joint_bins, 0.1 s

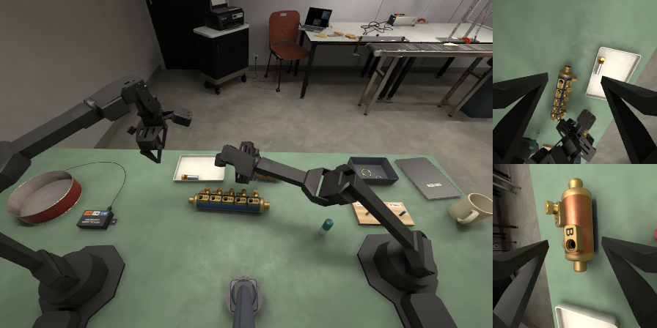R joints 61 54 38 -36 103 -14, 413 -65 84, 38 -50 -78, -84 17 -51, 66. L joints 38 5 80 1 99 -46, 346 239 247, -6 3 -100, 99 9 -6, 66. Camera -82 -3 666, 66 -3 -75, -4 -100 0

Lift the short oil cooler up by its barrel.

127 124 139 128 121 132 255 128 128 128 128 128 128 255
